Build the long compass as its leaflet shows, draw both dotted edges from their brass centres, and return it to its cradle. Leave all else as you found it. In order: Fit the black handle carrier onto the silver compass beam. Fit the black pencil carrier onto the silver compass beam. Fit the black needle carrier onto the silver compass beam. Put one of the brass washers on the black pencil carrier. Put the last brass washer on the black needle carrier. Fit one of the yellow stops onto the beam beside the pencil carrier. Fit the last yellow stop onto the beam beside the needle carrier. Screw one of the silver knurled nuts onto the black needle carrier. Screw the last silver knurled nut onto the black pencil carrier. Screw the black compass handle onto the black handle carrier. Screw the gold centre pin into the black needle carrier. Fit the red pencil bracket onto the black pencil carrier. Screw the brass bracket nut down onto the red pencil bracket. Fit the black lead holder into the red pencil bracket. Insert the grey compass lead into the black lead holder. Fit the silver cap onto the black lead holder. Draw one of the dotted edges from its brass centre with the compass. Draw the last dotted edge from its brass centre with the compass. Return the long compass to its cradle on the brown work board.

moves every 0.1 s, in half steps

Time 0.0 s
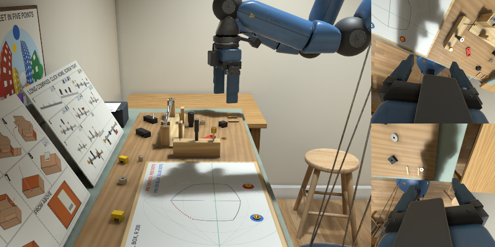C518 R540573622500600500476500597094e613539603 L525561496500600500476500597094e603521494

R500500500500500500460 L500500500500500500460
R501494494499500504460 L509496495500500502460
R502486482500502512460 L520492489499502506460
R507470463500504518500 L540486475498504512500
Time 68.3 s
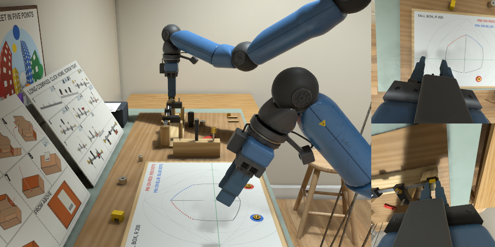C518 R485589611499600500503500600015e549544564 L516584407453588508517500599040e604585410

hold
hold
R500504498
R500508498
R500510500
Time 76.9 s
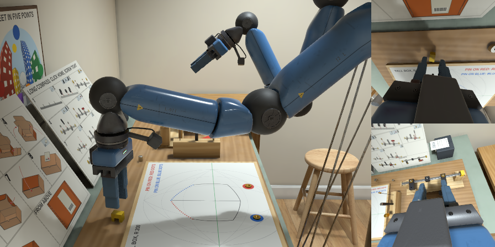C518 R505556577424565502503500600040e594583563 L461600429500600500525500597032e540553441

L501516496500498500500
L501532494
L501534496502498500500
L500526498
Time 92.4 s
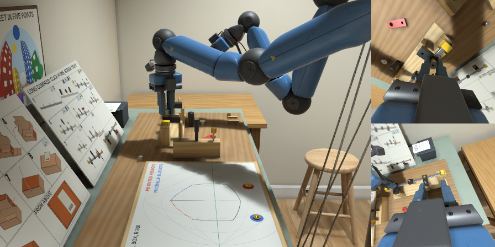C518 R510556597425565510514500599040e594583568 L483587546500600500412500453019e546540498

L500504500500548500500
L500504500500596500500
L500504500500612498500
L500504500500614498500
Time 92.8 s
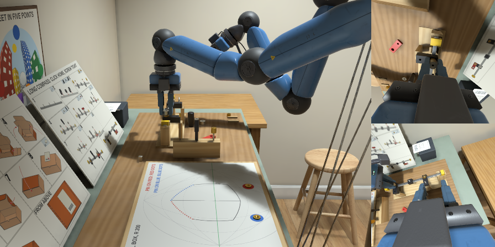C518 R510556597425565510514500599040e594583568 L483587546500600500402500518019e545540498

L502504500500614500500
L502504500500614500500
L502504500500614498500
L502504500500614498500
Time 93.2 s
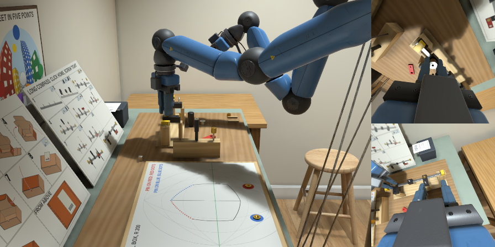C518 R509556597425565510514500599040e594583568 L482587546500600500449500586019e545540498

L502504500500614500500
L502504500500614500500
L502504500500614498500
L502504500498616498500
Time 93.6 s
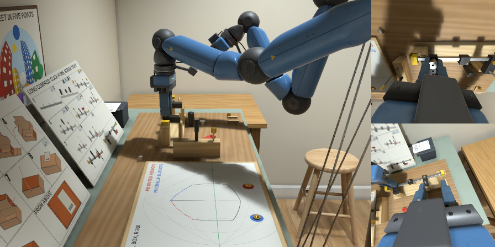C518 R509556597425565510514500599040e594583568 L482587547500600500532500595019e545539498

L502504500500616500500
L502502498500614500500
L502502498498614500500
L502502498498614498500
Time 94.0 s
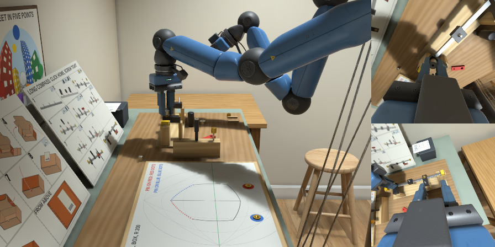C518 R509556597425565510514500599040e594583568 L483587547499600500593501537019e546540498

L502502498500614498500
L500502498500614500500
L500502498500614500500
L500502498500614500500
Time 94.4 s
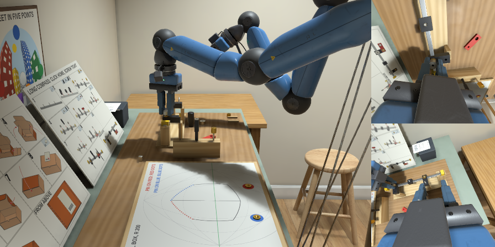C518 R510556597425565510514500599040e594583568 L483587547500600500589500454019e546540498

L500502498500614500500
L500502500500614500500
L500502500500614500500
L500502500500614500500
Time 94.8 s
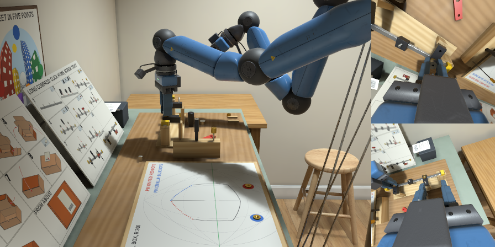C518 R509556597425565510514500599040e594583568 L483587546500600500522500403019e546540498

L500502500500614500500
L500502500500606500500
L500502500500566500500
L500502500500524500500
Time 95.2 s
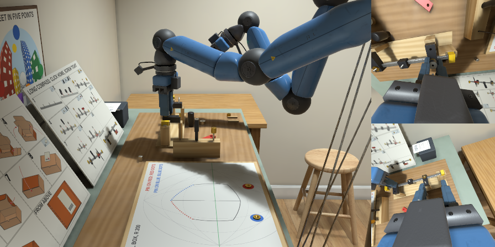C518 R509556597425565510514500599040e594583568 L483587546500600500462500407019e546540498

hold
hold
L500502500500500500510
L500502500500500500508
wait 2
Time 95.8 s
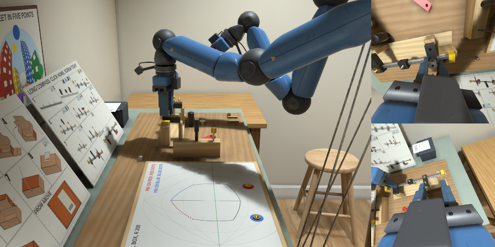C518 R509556597425565510514500599040e594583568 L483588546500600500461500408028e546540498

hold
hold
L500496500500492500500
L500496500500450500500
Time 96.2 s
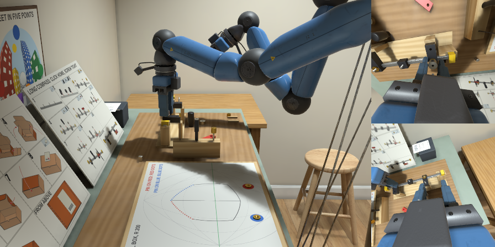C518 R509556597425565510514500599040e594583568 L483587546500600500468500405027e546540498

L500498500500406500500
L500498500500388500500
L500498500500384500500
L500500500500384500500
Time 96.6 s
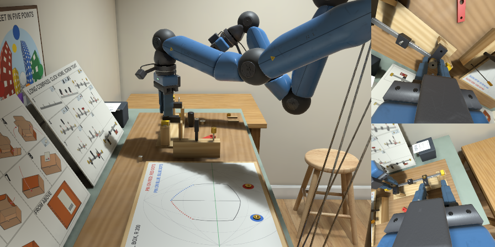C518 R509556597425565510514500599040e594583568 L483587546500600500550500413027e546540498

L500500500500384500500
L500498500500382500500
L500498500500382500500
L502500500500384500500
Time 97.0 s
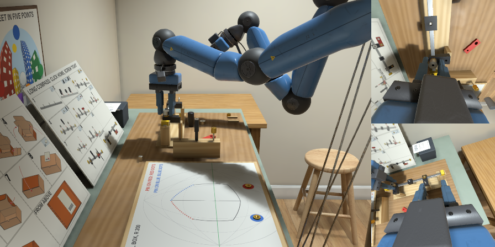C518 R509556597425565510514500599040e594583568 L482587546500600500599500484027e546540498

L502500500500384500500
L500500498500384500500
L500500498500384500500
L500500500500382500500
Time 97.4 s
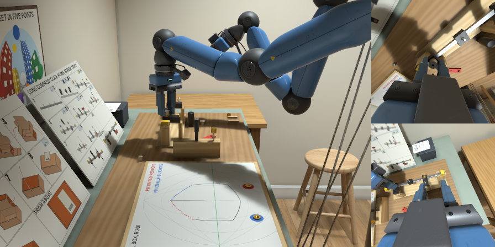C518 R509556597425565510514500599040e594583568 L483587546500600500575500567027e546540498

L500500500500384500500
L500498500500384500500
L500498500500384500500
L500498500500384500500
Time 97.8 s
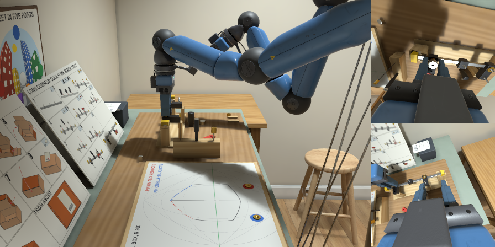C518 R509556597425565510514500599040e594583568 L483587546500600500496500600027e546540498

L502500500500384500500
L502500500500382500500
L500500500500382500500
L500500500500384500500
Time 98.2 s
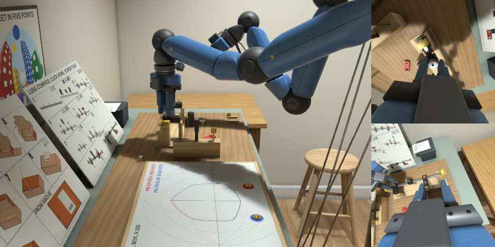C518 R509556597425565510514500599040e594583568 L483587547500600500419500559027e545539499

L500500498500384500500
L500500498500384500500
L500500500500384500500
L502500500500384500500
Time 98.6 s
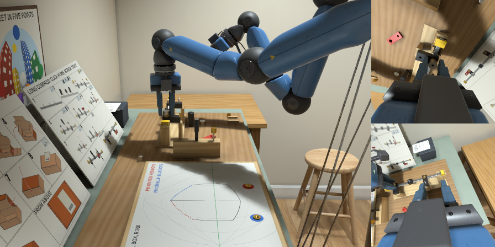C518 R509556597425565510514500599040e594583568 L483587546501600500403501475027e545539498

L502498500500392502473
L500498500500432502500
L500498500500476500500
L500500500
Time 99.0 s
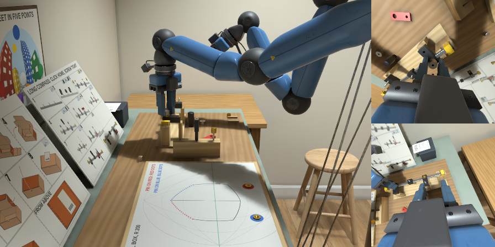C518 R509556597425565510514500599040e594583568 L483587546500600500421500438022e546540498

hold
hold
L500500500500508500500
L500500500500550500500
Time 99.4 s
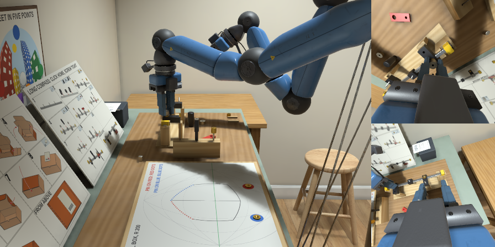C518 R509556597425565510514500599040e594583568 L483587546500600500417500444021e545540498

L500500500500594500500
L500500500500612500500
L500500500500616500500
L500500500500616500500
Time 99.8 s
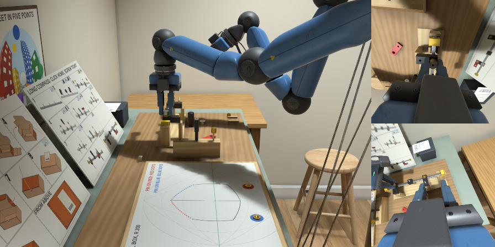C518 R509556597425565510514500599040e594583568 L483587546500600500403500525021e545540498

L502500500500616500500
L502500500500616498500
L502500500500618498500
L502500500500618498500
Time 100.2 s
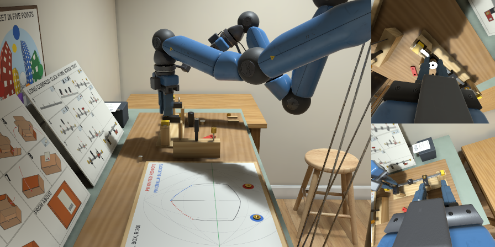C518 R509556597425565510514500599040e594583568 L482587546500600500459500591021e545540498

L502500500500616498500
L502500500500616498500
L502500500500616500500
L502500500500616500500
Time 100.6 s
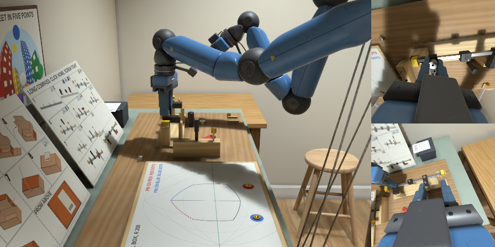C518 R509556597425565510514500599040e594583568 L482587546499600500544501590021e546540498

L502500500500616498500
L502500498500616498500
L502500498500618500500
L502500498500618500500
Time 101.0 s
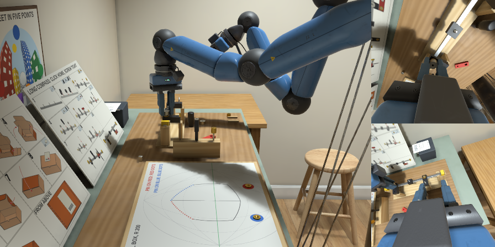C518 R509556597425565510514500599040e594583568 L483587547499600500598501522021e546540498

L500500500498616500500
L500500500498616500500
L500500500500616500500
L500500500500616500500
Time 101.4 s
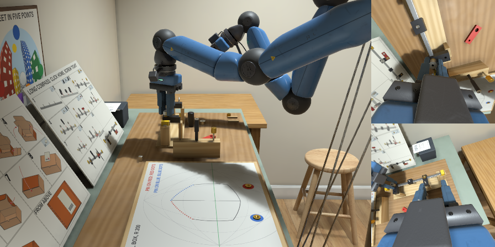C518 R509556597425565510514500599040e594583568 L483587547500600500579501438021e546540498

L500500500500616500500
L500500500500616500500
L500500500500616500500
L500500500500618500500
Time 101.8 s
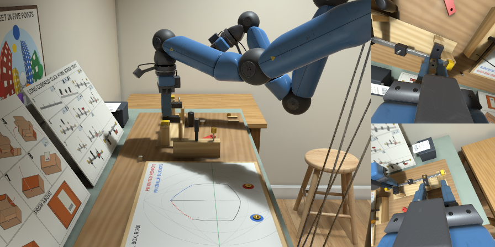C518 R509556597425565510514500599040e594583568 L483587546500600501502501400021e546540498

L500500500500608500500
L500500500500566500500
L500500500500524500500
hold
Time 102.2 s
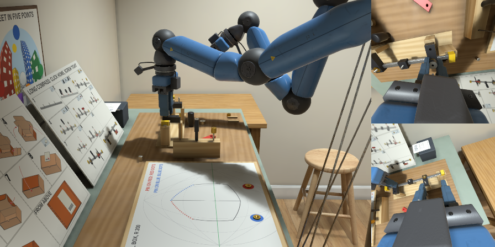C518 R509556597425565510514500599040e594583568 L483587546500600501461501408021e546540498

hold
L500500500500500500510
L500500500500500500506
hold
hold
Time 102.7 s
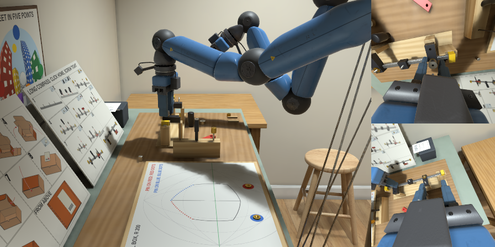C518 R509556597425565510514500599040e594583568 L483588546500600501461501408027e546540498

L500500500500492500500
L500498500500450500500
L500498500500406500500
L500498500500388500500
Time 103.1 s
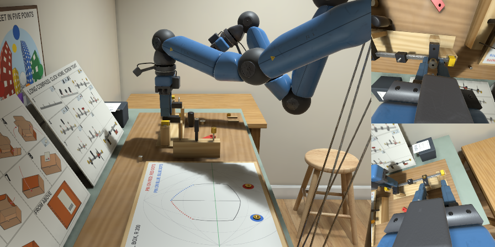C518 R509556597425565510514500599040e594583568 L483587546500600501497501400027e546540498

L502500500498384500500
L502500500498382500500
L500500500500384500500
L500500498500384500500
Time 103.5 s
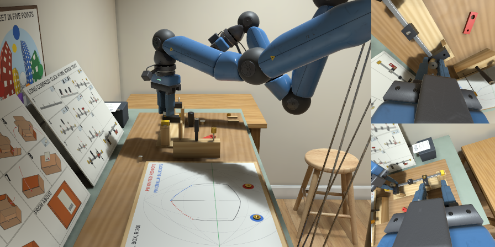C518 R509556597425565510514500599040e594583568 L483588547500600500575500434027e546540498

L500500498500382500500
L500498500500384500500
L500498500500384500500
L500498500500384500500
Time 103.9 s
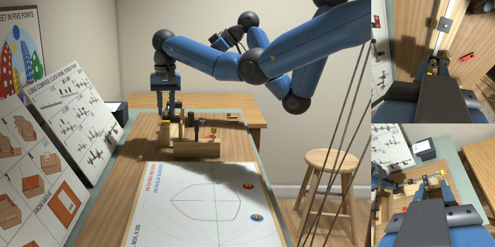C518 R509556597425565510514500599040e594583568 L483587546500600500598500517027e546540498

L502500500498384500500
L502500500498384500500
L500500500500384500500
L500500498500382500500
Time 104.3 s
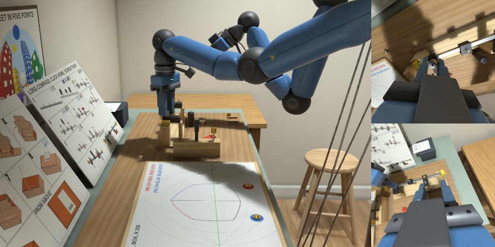C518 R509556597425565510514500599040e594583568 L483587547500600500549500587027e545539498

L500500498500382500500
L500500500500384500500
L500500500500384500500
L500498500500384500500
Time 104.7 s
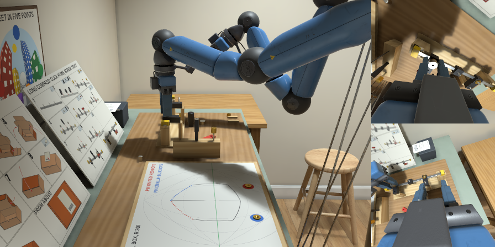C518 R509556597425565510514500599040e594583568 L483588546501600500463500593027e545539498

L502498500500384500500
L502500500500384502500
L500500500500384500500
L500498500500382500500
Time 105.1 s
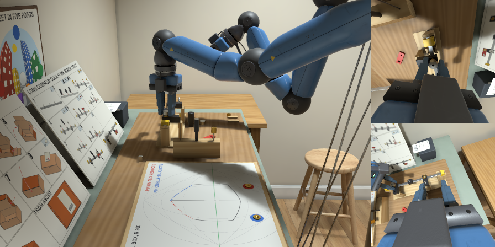C518 R509556597425565510514500599040e594583568 L483588546500600500405500530027e546540498

L500498500500382500500
L500500500500384500500
L500500500500392500473
L500500500500434500500
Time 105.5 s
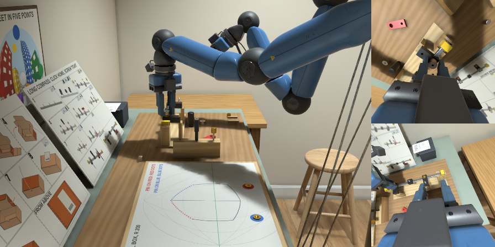C518 R509556597425565510514500599040e594583568 L483588546500600501415501447027e545540498

L500500500500476500500
L500498500
hold
hold
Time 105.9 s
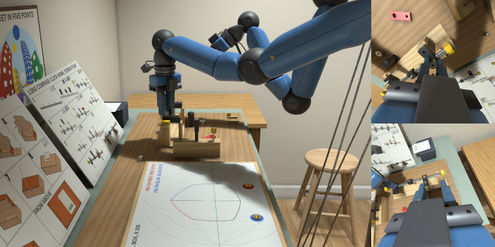C518 R509556597425565510514500599040e594583568 L483588546500600501422501438021e545540498

L502498500500510500500
L502498500500550500500
L500498500500594500500
L500498500500612500500
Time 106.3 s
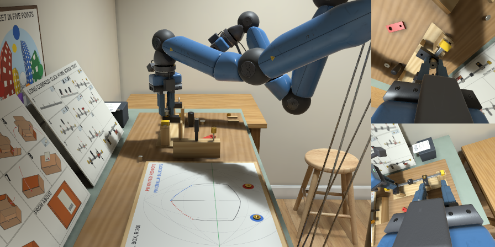C518 R509556597425565510514500599040e594583568 L483588546500600500404500471021e545540498

L500498500500616500500
L502498500500618500500
L502498500500616500500
L502500500500616500500
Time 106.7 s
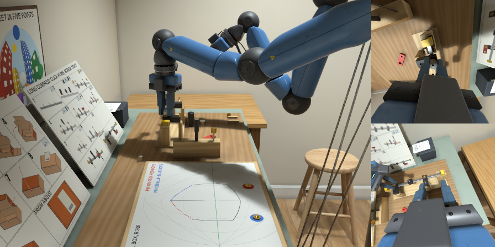C518 R509556597425565510514500599040e594583568 L483588547500600500417500556021e546540498

L500500498500616500500
L500498498500616500500
L500498500500616498500
L500498500500618498500
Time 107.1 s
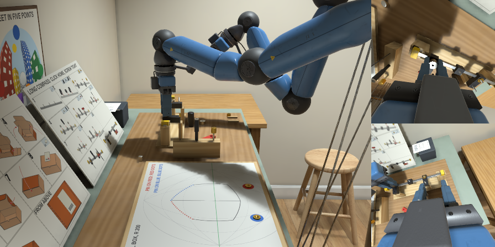C518 R509556597425565510514500599040e594583568 L483588546500600500490500600021e545539498

L500498500500616500500
L502500500500616500500
L502500500500616500500
L502498498500616500500
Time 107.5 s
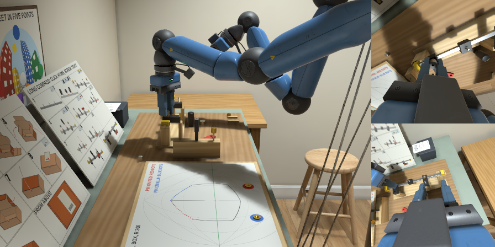C518 R509556597425565510514500599040e594583568 L483588547500600500571500570021e546540498

L500498498500618500500
L500498500500618498500
L500498500500616500500
L502498500500616500500
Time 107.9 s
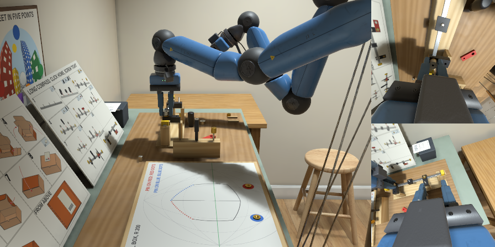C518 R509556597425565510514500599040e594583568 L482588546500600500599500489021e546540498

L502500500500616500500
L500500500500616500500
L500500500500616500500
L500500500500616500500
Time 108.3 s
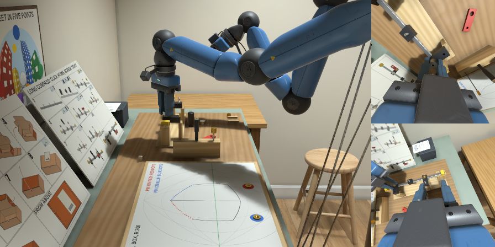C518 R509556597425565510514500599040e594583568 L483588546500600500555500416021e546540498

L500500500500618500500
L500500500500618500500
L502500500500608500500
L502498500500566500500
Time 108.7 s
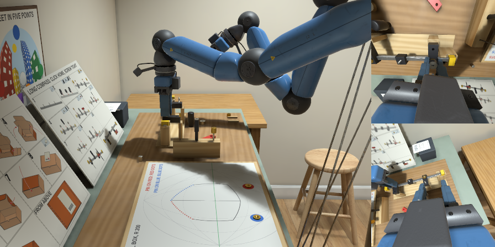C518 R509556597425565510514500599040e594583568 L483588546500600501471501404021e546540498

L500498500500524500500
hold
hold
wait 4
L502496500
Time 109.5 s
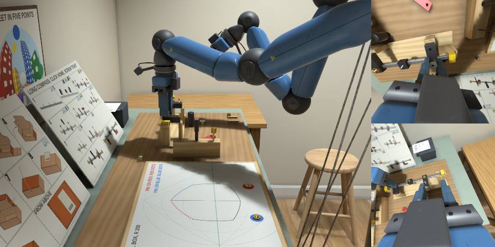C518 R509556597425565510514500599040e594583568 L482588546500600501462501408021e546540498

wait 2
L502498500500500500500
L500498500500500500510
L500500500500500500507
hold
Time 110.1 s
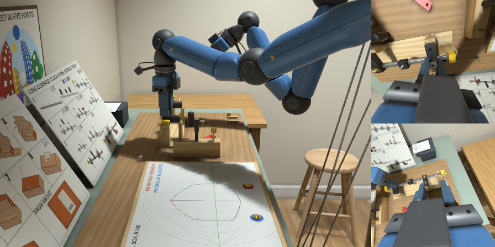C518 R509556597425565510514500599040e594583568 L483588547500600500462500408021e546540498

L502498498
hold
hold
L500500500500474500500
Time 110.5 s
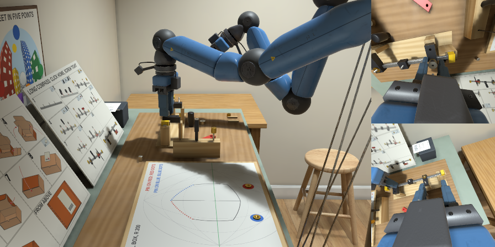C518 R509556597425565510514500599040e594583568 L483587546500600500464500407028e546540498

L500500500500426500500
L500500500500394500500
L500498500500386500500
L500498500500384500500
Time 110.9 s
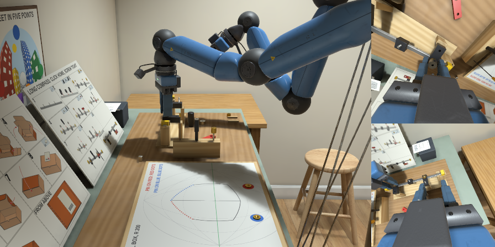C518 R509556597425565510514500599040e594583568 L483587546500600500540500408028e546540498

L500500500500384500500
L500500500500384500500
L500498500500384500500
L502498500500384500500
